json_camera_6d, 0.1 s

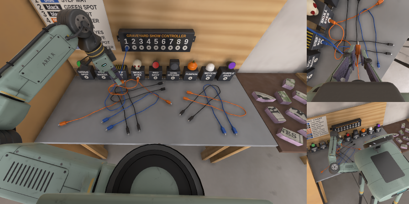R -164 -101 542, 24 50 83, 41 72 -55, 13. Base. Head 1 53. Camera 540, 0 -60 -80
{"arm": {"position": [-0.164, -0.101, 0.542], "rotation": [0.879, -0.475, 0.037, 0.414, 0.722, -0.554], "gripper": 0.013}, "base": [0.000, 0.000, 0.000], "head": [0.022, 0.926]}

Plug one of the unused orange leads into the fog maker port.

{"arm": {"position": [-0.217, -0.104, 0.556], "rotation": [0.714, -0.673, 0.194, 0.675, 0.588, -0.447], "gripper": 0.000}, "base": [0.000, 0.000, 0.000], "head": [0.022, 0.926]}
